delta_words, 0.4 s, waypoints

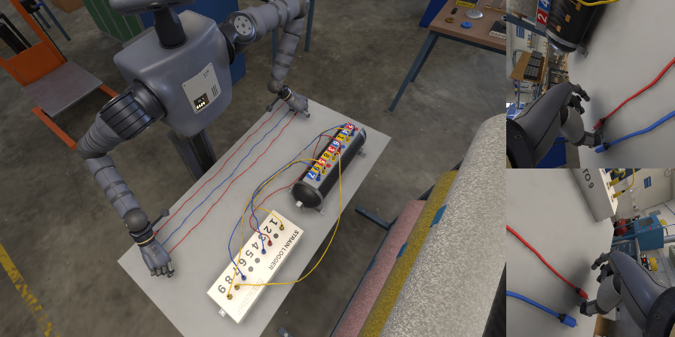R -412 962 173, -26 91 -34, 78 -1 -62, 44, tips 15 6 120, 15 87 121, 7 44 74, -10 40 66, -22 39 59. L 166 960 906, 25 91 33, -82 1 57, 44, tips 14 -6 120, 15 -87 121, 6 -44 74, -10 -41 66, -21 -39 59. Base. Camera 978, -6 85 52, 100 8 0

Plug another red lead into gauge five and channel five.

R right 3 down 8 near 4 close 1t499501500m500500500r500500500l500500499 L right 5 down 8 near 3 open 1t500500500i500500500m500500500l499500499 B500500500
